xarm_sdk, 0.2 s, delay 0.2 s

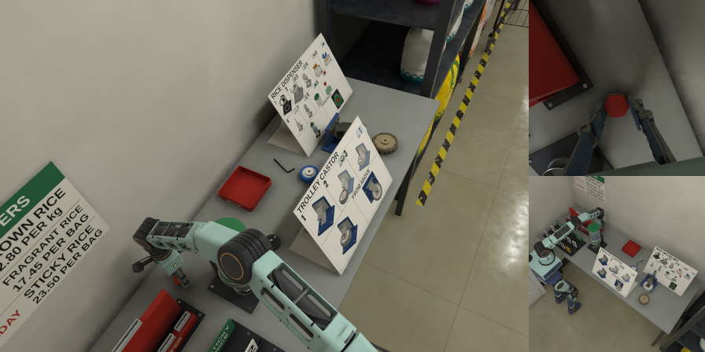R 696 -52 894, 0 1 -100, 97 -22 0, 44. Base. Camera 55 163 2046, 41 -47 -78, -84 -52 -13
arm.set_servo_cartesian([695.7, -51.6, 894.1, 180.0, -0.8, 77.1])
arm.set_gripper_position(272)
base.move(0.0, 0.0, 0.0)

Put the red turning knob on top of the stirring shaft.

arm.set_servo_cartesian([685.7, -57.9, 971.5, 176.4, -0.8, 84.8])
arm.set_gripper_position(249)
